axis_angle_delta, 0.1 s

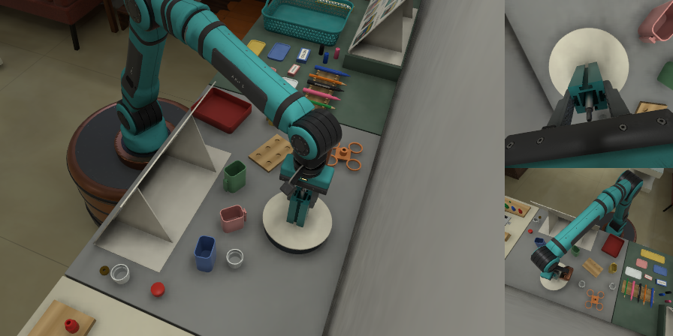R 837 -153 127, 0 0 -100, -97 -23 0, 45. Base. Camera 1049 -690 932, -35 52 -78, 81 58 3

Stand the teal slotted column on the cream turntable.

position: 0.0 0.0 0.0; gripper: 5.7
base: 0.0 0.0 0.0
